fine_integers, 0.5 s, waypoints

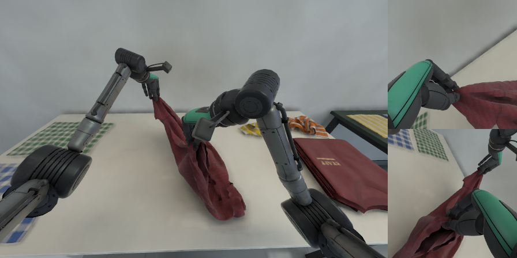R 411 0 1048, 9 7 -99, 69 72 11, 0, tips 15 42 125, 22 55 127, 2 50 126, -13 47 122, -27 49 109. L 701 172 1056, 15 0 -99, -99 0 -15, 0, tips 14 -38 125, 21 -52 126, 4 -51 125, -12 -46 122, -27 -48 109. Base. Head 0 31. Camera 144 0 1311, 78 0 -62, 0 -100 0
41095,27,104799,11549,28560,1444,0,1541,4208,12514,2160,5476,12674,201,4968,12640,-1288,4651,12199,-2715,4922,10950,70148,17189,105575,-21396,21380,-1610,0,1441,-3831,12473,2120,-5230,12624,406,-5068,12549,-1244,-4647,12181,-2715,-4843,10906,0,0,0,-6,5483

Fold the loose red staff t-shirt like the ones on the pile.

41095,27,109799,11467,28755,1360,32,1984,7931,10513,1907,3170,11634,452,3801,11992,-1286,4729,12195,-2750,4960,10947,70148,17189,110575,-21432,21423,-1530,0,1932,-7593,10553,1891,-2993,11574,507,-4081,12010,-1244,-4641,12181,-2708,-4840,10906,-3,0,0,-6,5491
